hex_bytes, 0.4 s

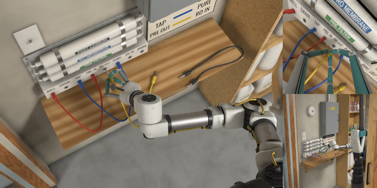R -112 1206 639, -48 57 67, 76 -10 64, 10, tips 0 -12 199, 7 3 198, -12 9 200. Base. Camera 2092, 0 90 43, 100 0 0

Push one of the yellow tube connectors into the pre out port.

80381C872800800800FFF800800800800800800800800800800800800
